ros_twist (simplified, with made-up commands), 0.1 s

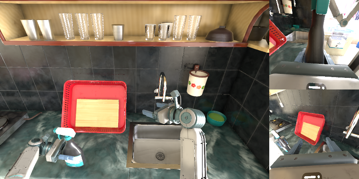R 686 -62 554, 72 61 -34, 64 -76 0, 84. L 628 351 288, 0 -98 -17, -100 0 1, 56. Head 2 29. Camera 149 6 958, 87 3 -49, 3 -100 0

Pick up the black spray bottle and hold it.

right_twist: {linear: {x: 0.000, y: 0.000, z: 0.000}, angular: {x: 0.00, y: 0.00, z: 0.00}}
right_gripper: {position: 0.084}
left_twist: {linear: {x: -0.004, y: -0.003, z: 0.006}, angular: {x: 0.00, y: 0.00, z: 0.00}}
left_gripper: {position: 0.049}
head: {pan: 0.00, tilt: 0.00}
